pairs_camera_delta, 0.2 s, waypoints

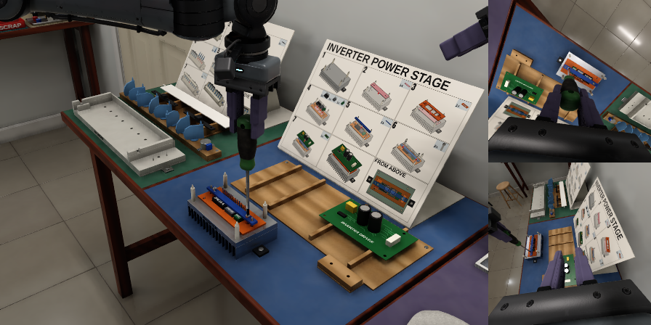R 329 -179 728, -46 24 85, 80 -31 52, 22. L 5 -60 790, 0 86 52, -85 -28 45, 31. Base. Camera 601, -1 -86 -51

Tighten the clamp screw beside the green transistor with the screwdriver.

R: position x=+0 y=+0 z=+0 rotation rx=-0.1 ry=+0.0 rz=-0.1 | L: position x=+1 y=+1 z=+1 rotation rx=+0.1 ry=+0.0 rz=+0.0 grip=-9 | base forward=+0 left=+0 turn_left=+0.0
